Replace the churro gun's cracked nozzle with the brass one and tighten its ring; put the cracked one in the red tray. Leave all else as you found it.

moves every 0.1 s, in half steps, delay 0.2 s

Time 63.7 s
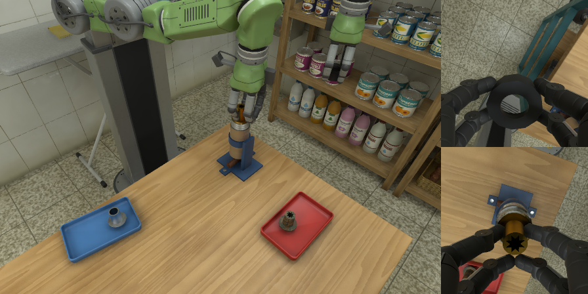C544 R514610392500600504547497588020t518483647i518518646m482507643r482493643e448564426 L571599420500600500465500406039t519527646i518473646m482472646r482528646e517550474

Li503529489m502530488r503470489
Rt500498500i500501500m500502500r500498500 Li503530489m502530488r503470489
Rt500498500i500502500m500503500r500497500 Li503530489m502530488r503470489
Rt500496500i500504500m500504500r500496500 Li503529489m502530488r503470489
Rt500491500i500510500m500515502r500485502 Li503529489m502530488r503470489
Rt500486500i500515500m500521503r500479503 Li502529489m502530488r503470489
Rt500483500i500518500m500525503r500475503 Li502529489m502530488r503470489
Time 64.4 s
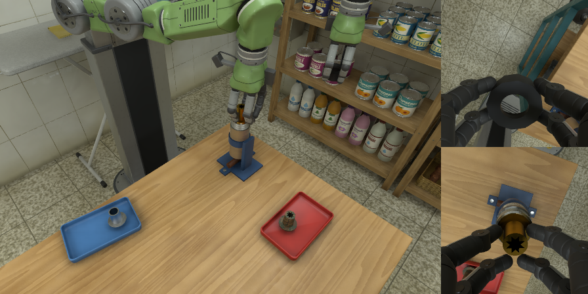C544 R514611392500600504547497588027t518479647i518522646m482511643r482489643e448564426 L571599420500600500465500406039t519527646i518473646m482472646r482528646e517550474

Rt500485500i500516500m500522502r500478502 Li502530489m502530488r502470489
Ri500510500 Li502530489m502530488r502470489
Rm500508500r500492500 Li502529489m502530488r502470489
Li502529489m502530488r502470489
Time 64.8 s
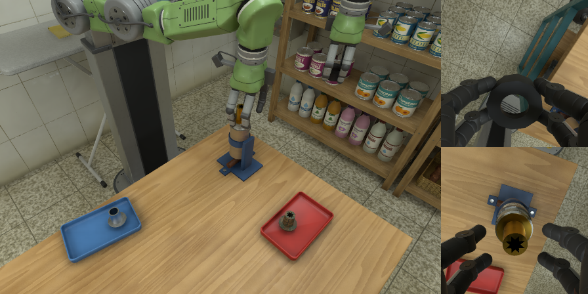C544 R514611392500600504547497588065t518460647i518540647m482537647r482463647e448564426 L571599420500600500465500406039t519527646i518473646m482472646r482528646e517550474

Li502529489m502530488r502470489
R496496502 Li502530489m502530488r502470489
Li502530489m502530488r502470489
Li502529489m502530488r502470489
R498496502 Li502529489m502530488r502470489
